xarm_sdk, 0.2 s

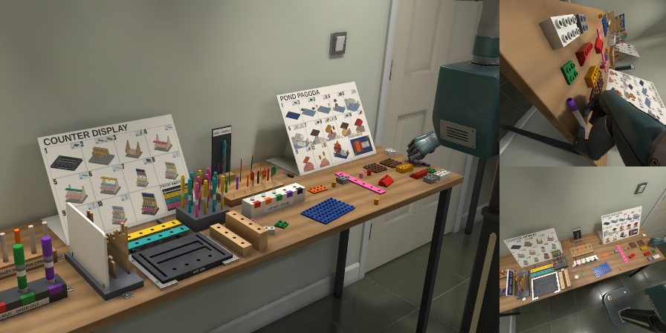R 481 -410 1, 58 -3 -81, 2 100 -1, 10, tips 17 29 107, 17 65 108, 6 43 74, -10 41 66, -21 39 59. Base. Camera -703 1438 785, 71 -60 -37, -64 -77 4
arm.set_servo_cartesian([480.7, -410.5, 0.6, -179.0, 35.5, 179.3])
arm.set_gripper_position(88)
arm.move_thumb(17.4, 29.0, 106.6)
arm.move_index(17.5, 64.7, 107.8)
arm.move_middle(6.3, 43.2, 73.9)
arm.move_ring(-9.8, 40.5, 66.1)
arm.move_little(-21.5, 39.0, 59.5)
base.move(0.0, 0.0, 0.0)

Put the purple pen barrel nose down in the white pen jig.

arm.set_servo_cartesian([481.0, -410.6, 0.4, -178.9, 35.6, 179.3])
arm.set_gripper_position(25)
arm.move_thumb(17.4, 33.8, 106.6)
arm.move_index(18.5, 59.7, 107.7)
arm.move_middle(6.3, 43.3, 73.9)
arm.move_ring(-9.8, 41.0, 66.0)
arm.move_little(-21.2, 38.8, 60.0)
base.move(0.0, 0.1, 0.0)
